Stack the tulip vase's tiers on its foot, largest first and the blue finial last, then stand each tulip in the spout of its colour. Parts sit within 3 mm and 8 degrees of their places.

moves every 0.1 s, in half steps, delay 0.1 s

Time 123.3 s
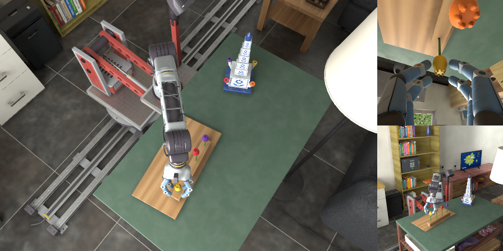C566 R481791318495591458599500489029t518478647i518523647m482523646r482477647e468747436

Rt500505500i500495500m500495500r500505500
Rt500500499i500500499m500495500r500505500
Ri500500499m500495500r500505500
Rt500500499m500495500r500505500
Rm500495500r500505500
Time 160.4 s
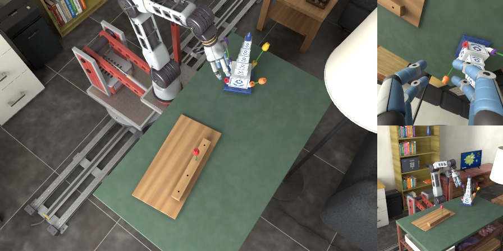C566 R527763430538590479503521598048t519468646i518531646m482531646r482469646e437740503

R489508406505554497500
R485508407507554496500
R483510406507554494500
R480512404505554495500
R473512406505554495500
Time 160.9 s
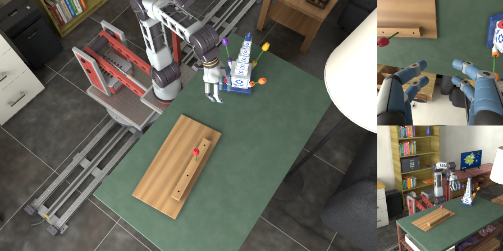C566 R523765404528591469551513585048t519468646i518531646m482531646r482469646e450737495

R467514407505554495500
R459516406505554495500
R450518406505554493500
R439524408503554493500
R433528412503552493500
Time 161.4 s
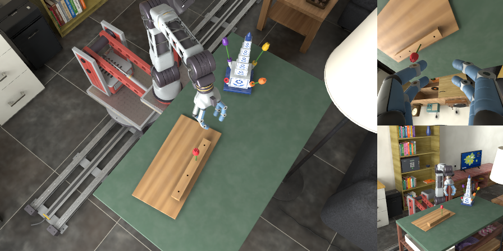C566 R512769378516592464587504549048t519468646i518531646m482531646r482469646e460736483

R439534419503544495500
R449538431501536496500
R468536453500526498500
R486530472500516498500
R497518486
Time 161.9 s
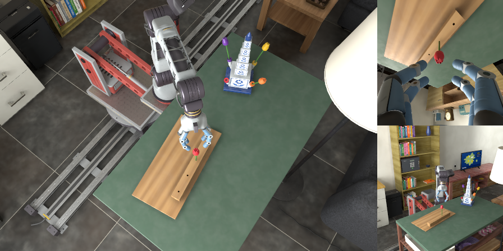C566 R499779359507592462599499516048t519468646i518531646m482531646r482469646e464736471

R499506496500502500500
hold
hold
R503514493
R503532487t500501500i500499500m500499500r500501500
R503544483498500498500t500505500i500496500m500495500r500505500
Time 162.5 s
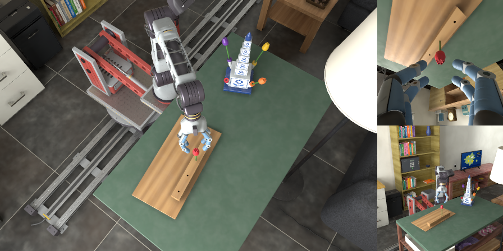C566 R499781358506592462599499515048t519468646i518531646m482531646r482469646e465736470

R503544483
R501538485t500505500i500496500m500495500r500505500
R502526489t500504500i500496500m500495500r500505500
R501512494t500504500i500496500m500496500r500504500
Rt500504500i500496500m500496500r500504500
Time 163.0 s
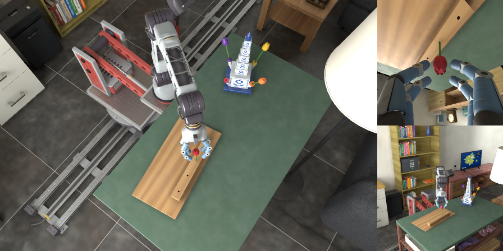C566 R500791354507592461599499515037t519474646i518527646m482526646r482475646e465737467

Rt500504500i500496500m500496500r500504500
Rt500504500i500496500m500496500r500504500
Rt500504500i500496500m500496500r500504500
Rt500504500i500496500m500496500r500504500
Rt500499500i500501500m500496500r500504500
Rm500496500r500504500
Rm500496500r500504500
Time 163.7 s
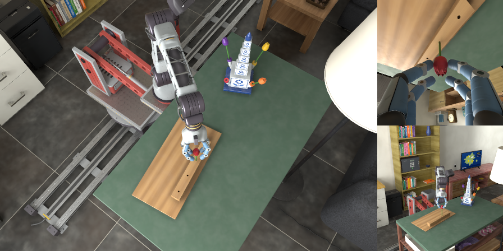C566 R500792354507592461599499515027t519480647i518522647m482517646r482483646e465737467

Rm500496500r500504500
Rm500496500r500504500
Rm500496500r500504500
Rm500496500r500504500
Rm500495500r500505500
Rm500495500r500505500
Rm500495500r500505500
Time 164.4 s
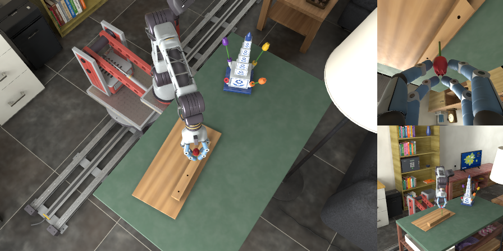C566 R500792354507592461599499515028t519479647i518523646m482509646r482492646e465737467

Rt500503499i500496499m500497498r500503498
Rt500509498i500488497m500490495r500510495
Rt500503500i500498500m500497500r500503500
Rt500503499i500496499m500495498r500505498
Rt500507497i500488496m500487494r500513494
Rt500513495i500480492m500480489r500520489
hold
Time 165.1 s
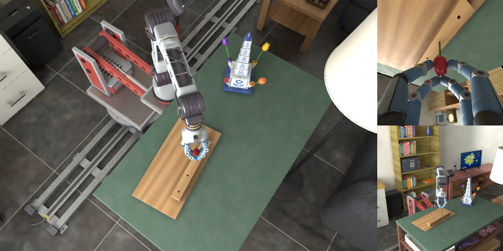C566 R500792354507592461599499515024t519481646i518521646m482506646r482494646e465737467

Rt500513495i500481493
hold
R500498500r500519490
R500482500
R500462500
R500448502
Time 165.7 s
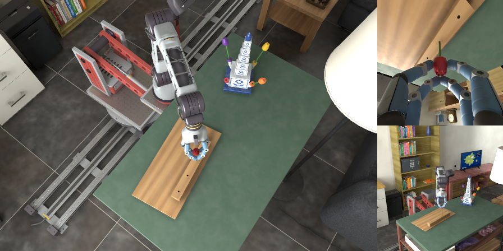C566 R500790354507592461599499515023t519482646i518520646m482505646r482495646e465737467

R504442507502500500500
R519438531504500497500
R536440558505500493500
R549446582508500490500
R554456597510500490500
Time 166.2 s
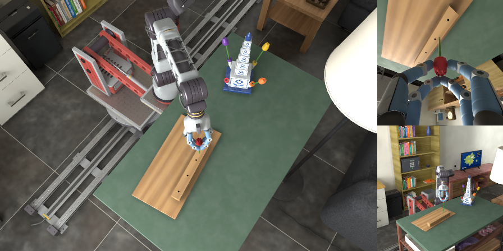C566 R504774361509592463599496515023t519482646i518520646m482505646r482495646e465736470

R554462607510500488500
R551468612512500487500
R542474616514498487500
R534478620513498485500
R525484623513500485500
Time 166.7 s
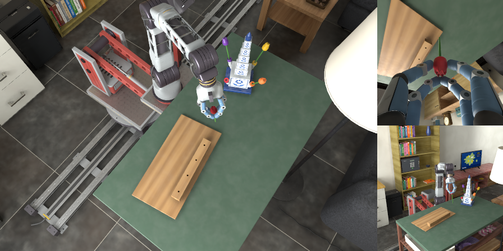C566 R517765390519594472598484514023t519482646i518520646m482505646r482495646e459736484

R520494627513500485500
R511502626512500487500
R507510623510500490500
R507524605510500490500
R510536582509500492500
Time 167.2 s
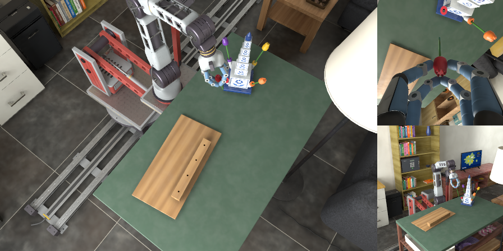C566 R522763424530593481595471512023t519482646i518520646m482505646r482495646e443739501

R512538549
R511532522504498497500
R507520507
hold
hold
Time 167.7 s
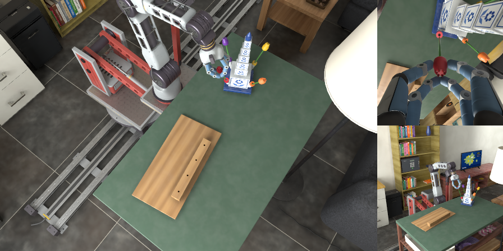C566 R524772436534593485594467511023t519482646i518520646m482505646r482495646e435741505

hold
R498502502
R499506504
R501508506500500498500
R501510506
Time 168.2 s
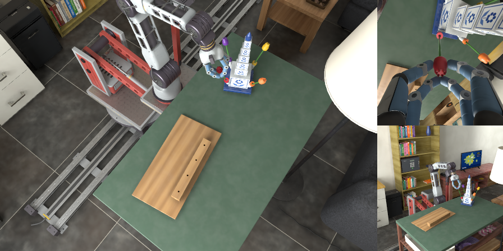C566 R524773437535593485594467511023t519482646i518520646m482505646r482495646e434741505

R501510506
R503510504
R503510504
R503510504
R504510501
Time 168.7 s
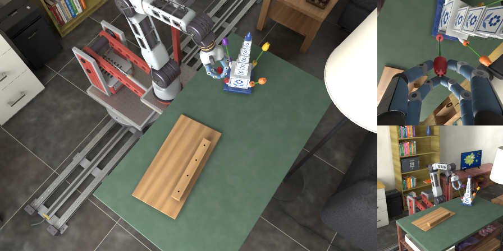C566 R525775438535592485593466511023t519482646i518520646m482505646r482495646e433742505

R504510501
R503510504
R503510504
R504510501
R504510501
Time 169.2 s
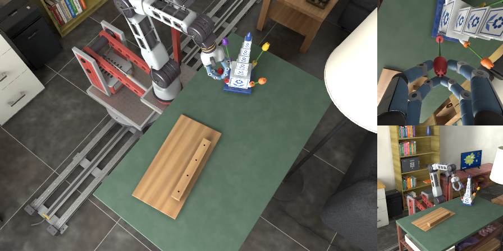C566 R526778439535592485593466511023t519482646i518520646m482505646r482495646e432742505

R503510504
R503510504
R503510504
R505510503
R504510501
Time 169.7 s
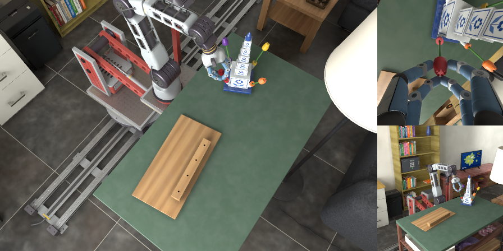C566 R527781439535592485593466511023t519482646i518520646m482505646r482495646e431742504

R502510502
R502508502
hold
hold
hold
Rt500507498i500491498m500490496r500510496
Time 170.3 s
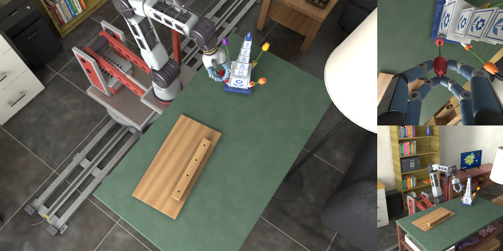C566 R527783440535592485593466511023t519482646i518520646m482505646r482495646e431742504

R500500500500502500500t500501500i500499500m500499500r500501500
Rt500499500i500501500m500501500r500499500
hold
Rt500499499i500500499m500500499r500500499
Ri500501499m500501499r500499499
Rt500495500i500505500m500505500r500495500
Rt500491500i500509500m500512500r500488500
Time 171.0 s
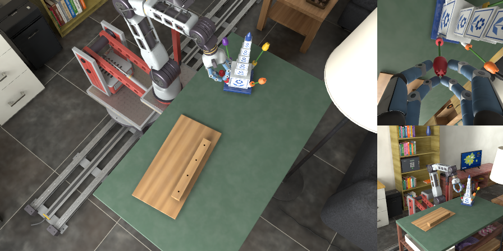C566 R527783440535592485594466510027t519479646i518522646m482508646r482493646e431742504

Rt500489501i500511501m500518501r500482501
Rt500489501i500512501m500520501r500479501
Rt500489500i500512500m500518500r500481500
Rt500492500i500509500m500513500
Rt500496500i500504500
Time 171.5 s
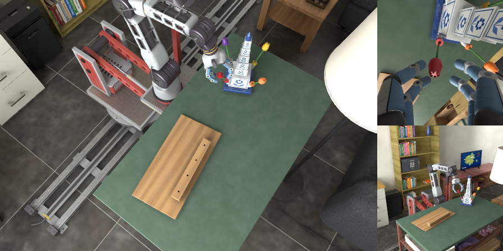C566 R527783440535592485594466510057t519465647i518537647m482529647r482470647e431742504

R498498502i500502500m500504500r500496500
R494484509t500496500i500504500m500506500r500494500
R487466515t500493500i500508500m500508500r500491500
R480450522t500492500i500509500m500509500r500491500
R475440526t500495500i500506500m500507500
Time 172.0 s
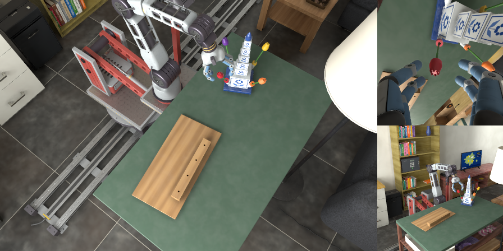C566 R526779441535592485594466510072t519457647i518544647m482540647r482460647e430743505

R467424527t500499500i500502500
R460414524i500499500r500498500
R451420522i500498500
R445440521i500497500
R445478521i500498500
